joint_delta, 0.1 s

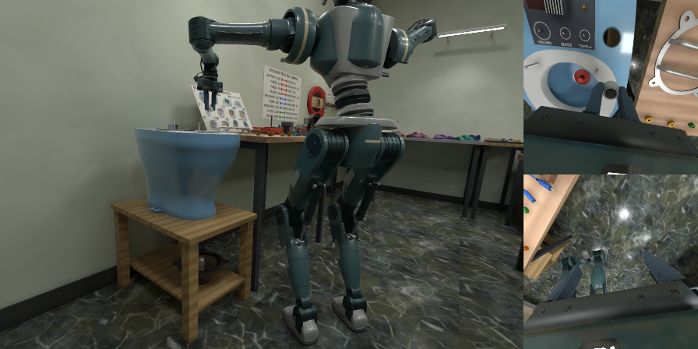R joints -22 122 24 126 114 -72 45, 348 -296 1025, 0 0 -100, 0 -100 0, 110. L joints 62 82 -66 101 86 -87 44, 397 461 919, 0 0 -100, 44 -90 0, 26. Torso joints 392. Base. Camera -878 644 846, 93 -33 -18, -33 -94 5

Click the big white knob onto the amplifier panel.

L487530506429512515422485 B500500500
